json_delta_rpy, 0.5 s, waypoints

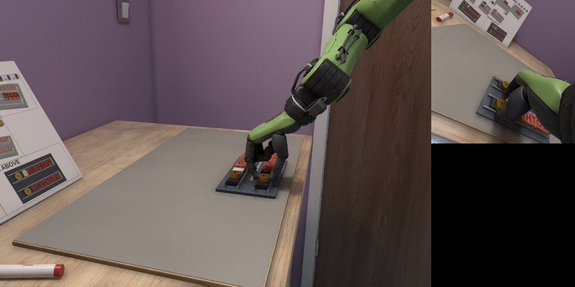R 279 -441 43, 1 0 -100, 37 -93 0, 8, tips 15 31 124, 15 64 125, 7 43 66, -10 41 58. Base. Camera 847 -32 320, -69 -67 -29, -70 72 0

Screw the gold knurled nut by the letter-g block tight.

{"arm": {"position": {"x": 0.8, "y": -0.9, "z": 0.1}, "rotation": {"roll": 0.1, "pitch": -0.4, "yaw": -34.6}, "grip": 0.00, "thumb": {"thumb_x": 1.6, "thumb_y": 9.7, "thumb_z": -3.0}, "index": {"index_x": 0.9, "index_y": -10.0, "index_z": -3.0}, "middle": {"middle_x": 0.0, "middle_y": 1.0, "middle_z": -3.0}, "ring": {"ring_x": 0.0, "ring_y": 1.4, "ring_z": -2.2}}, "base": {"forward": -0.1, "left": 0.0, "turn_left": 0.0}}
